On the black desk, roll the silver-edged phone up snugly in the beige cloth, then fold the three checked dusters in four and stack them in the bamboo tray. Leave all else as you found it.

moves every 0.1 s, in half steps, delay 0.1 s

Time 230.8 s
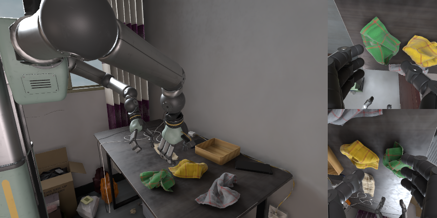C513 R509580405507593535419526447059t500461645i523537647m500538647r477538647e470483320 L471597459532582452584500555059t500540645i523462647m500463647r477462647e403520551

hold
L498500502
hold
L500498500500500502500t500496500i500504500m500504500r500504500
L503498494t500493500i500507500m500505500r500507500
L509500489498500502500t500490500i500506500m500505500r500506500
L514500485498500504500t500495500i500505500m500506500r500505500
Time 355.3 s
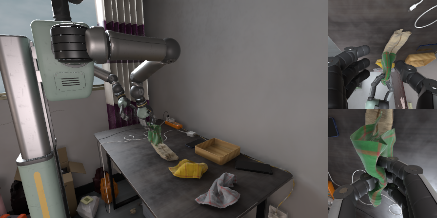C513 R478587501524595519424531443001t500489645i523498645m500507649r477498645e505485441 L438582549543578455583486555040t500530645i523472647m500472647r477472647e343485579

hold
hold
hold
hold
hold
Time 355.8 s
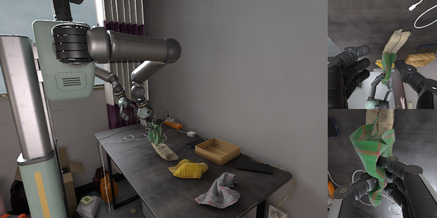C513 R478587501525595519424531443001t500489645i523498645m500507649r477498645e505485442 L438582549543578455583486555040t500530645i523472647m500472647r477472647e343485579

hold
hold
R503498494
R507496493
R515496492
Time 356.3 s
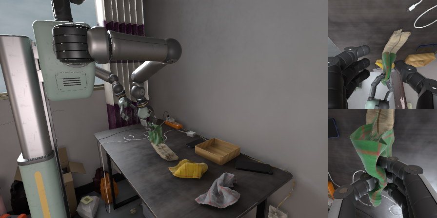C513 R479587501525595519424531443001t500489645i523498645m500507649r477498645e506484441 L438582549543578455583486555040t500530645i523472647m500472647r477472647e343485579

R519496488
R524496487502500498500
R530496485
R534494484
R538494480500500498500
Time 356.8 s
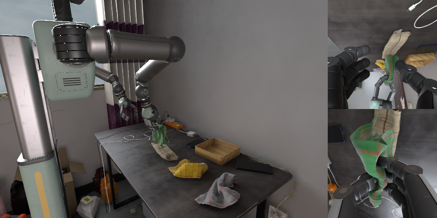C513 R486586498525595519424532443001t500489645i523498645m500507649r477498645e509483434 L438582549543578455583486555040t500530645i523472647m500472647r477472647e343485579

R546494481502498496500
R550494482
R555492480502500498500
R554494482502500498500
R556494482502500496500
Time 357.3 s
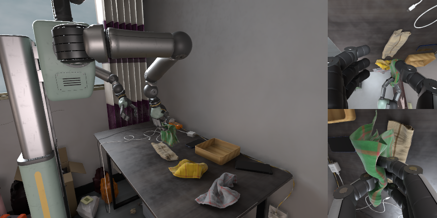C513 R500585493527594521425534443001t500489645i523498645m500507649r477498645e514481423 L438582549543578455583486555040t500530645i523472647m500472647r477472647e343485579

R556494484
R558494484502500496500
R556496486e509490473
R558496488502500498500
R557494490502498496500
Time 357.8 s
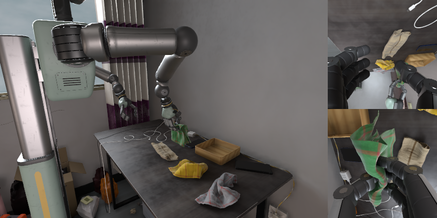C513 R517584490529593523426537444001t500489645i523498645m500507649r477498645e517479414 L438582549543578455583486555040t500530645i523472647m500472647r477472647e343485579

R555496490
R557496492502500496500
R557498494
R557498496502500498500
R559498497504500496500
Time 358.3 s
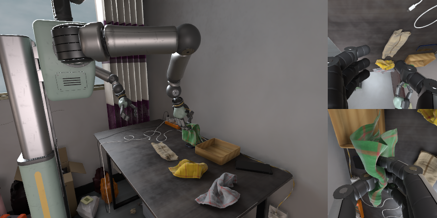C513 R532584489531592524427540444001t500489645i523498645m500507649r477498645e518479408 L438582549543578455583486555040t500530645i523472647m500472647r477472647e343485579

R559498497
R557498498502500496500
R557498498503500494500
R556500500505500494500e500500502
R556500500e501502508
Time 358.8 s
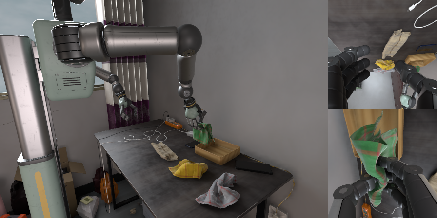C513 R550584489535590527429544445001t500489645i523498645m500507649r477498645e518479406 L438582549543578455583486555040t500530645i523472647m500472647r477472647e343485578

R558498505502500496500
R554500506504500496500
R555500510504500496500
R555500514503500494500
R550500520503500494500
